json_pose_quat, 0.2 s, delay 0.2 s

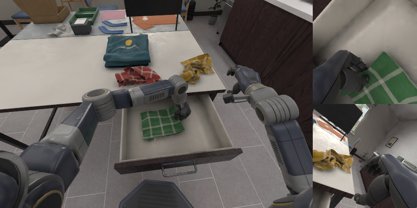R 545 -269 921, 59 0 -81, 81 0 59, 62, tips 15 9 124, 21 86 125, 4 85 125, -13 86 122, -28 88 109. L 492 -70 693, -8 39 -92, -19 90 40, 0, tips 16 -46 121, 21 -60 125, 4 -58 124, -13 -55 122, -27 -57 109. Base. Head 5 52. Camera 108 5 1302, 61 5 -79, 9 -100 0
{"right": {"position": [0.545, -0.269, 0.921], "rotation": [0.217, 0.671, 0.674, 0.219], "gripper": 0.062, "thumb": [0.015, 0.009, 0.124], "index": [0.021, 0.086, 0.125], "middle": [0.004, 0.085, 0.125], "ring": [-0.013, 0.086, 0.122], "little": [-0.028, 0.088, 0.109]}, "left": {"position": [0.492, -0.070, 0.693], "rotation": [0.021, 0.101, -0.974, -0.202], "gripper": 0.000, "thumb": [0.016, -0.046, 0.121], "index": [0.021, -0.060, 0.125], "middle": [0.004, -0.058, 0.124], "ring": [-0.013, -0.055, 0.122], "little": [-0.027, -0.057, 0.109]}, "base": [0.000, 0.000, 0.000], "head": [0.087, 0.907]}

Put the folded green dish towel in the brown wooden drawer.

{"right": {"index": [0.021, 0.085, 0.125]}, "left": {"position": [0.494, -0.076, 0.692], "rotation": [0.021, 0.100, -0.973, -0.204], "thumb": [0.018, -0.057, 0.116], "index": [0.020, -0.049, 0.121], "middle": [0.004, -0.055, 0.122]}}
